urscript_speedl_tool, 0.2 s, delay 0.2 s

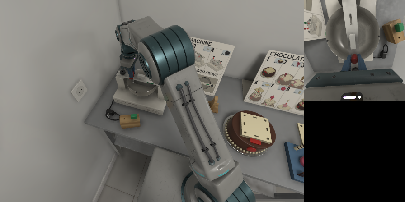R -105 542 546, -1 100 1, -30 1 -95, 18. Base. Camera 721, 0 83 56, 100 0 0

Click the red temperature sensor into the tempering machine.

speedl(in_tool([0.000, 0.000, -0.010, 0.00, 0.00, 0.00]), a=5)
rq_move(255)
set_base([0.000, 0.000, 0.00])
